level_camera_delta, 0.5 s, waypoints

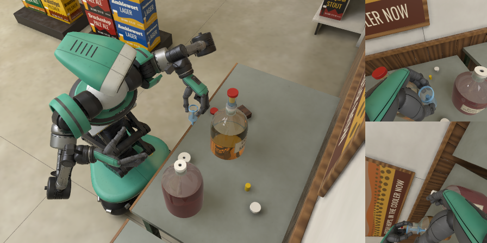R -218 875 599, 79 -17 59, 61 34 -71, 96, tips 15 -12 123, 21 106 124, 4 106 125, -13 107 122, -28 104 102. L -8 902 754, -19 91 -38, -92 -3 39, 29, tips 16 -23 124, 23 -66 125, 6 -68 125, -10 -42 56, -22 -42 51. Base. Camera 1252, -4 79 62, 100 5 0

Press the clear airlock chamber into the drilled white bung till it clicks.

R500500500 L485465381498524498485t501483496i499508498m500509497r500500500l500500500 B500500500
